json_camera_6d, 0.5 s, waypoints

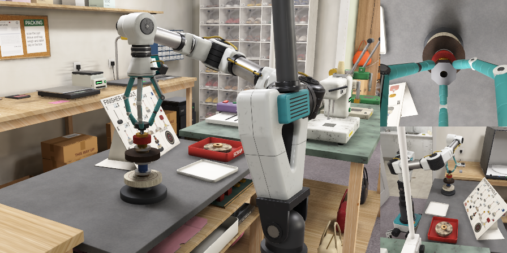R -145 -9 1258, 0 97 23, -88 11 -46, 37, tips 0 -23 198, 20 12 199, -25 14 199. Base. Camera 519, 0 -97 -23
{"arm": {"position": [-0.145, -0.009, 1.258], "rotation": [0.477, 0.205, -0.854, -0.879, 0.109, -0.465], "gripper": 0.037, "thumb": [0.000, -0.023, 0.198], "index": [0.020, 0.012, 0.199], "middle": [-0.025, 0.014, 0.199]}, "base": [0.000, 0.000, 0.000]}

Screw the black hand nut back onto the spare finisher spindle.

{"arm": {"position": [-0.144, -0.005, 1.259], "rotation": [0.478, 0.204, -0.854, -0.878, 0.109, -0.466], "gripper": 0.022, "thumb": [-0.001, -0.018, 0.197], "index": [0.008, 0.011, 0.196], "middle": [-0.004, 0.003, 0.192]}, "base": [0.000, 0.000, 0.000]}
